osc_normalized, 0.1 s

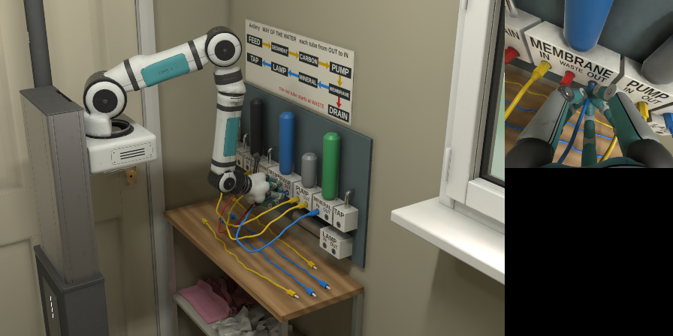R 586 -88 1005, 89 11 -45, -16 -84 -52, 7, tips 0 -11 146, 9 -3 144, 6 8 146, -6 11 146, -12 -5 146. Base. Camera -578 -1834 1956, 48 79 -38, 85 -52 -1

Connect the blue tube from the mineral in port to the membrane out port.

[0.000, 0.000, 0.000, 0.000, 0.000, 0.000, 0.58, 0.000, 0.013, -0.019, -0.019, 0.006, -0.031, -0.013, -0.014, -0.026, 0.006, -0.013, -0.031, 0.019, 0.006, -0.031, 0.000, 0.000, 0.000]
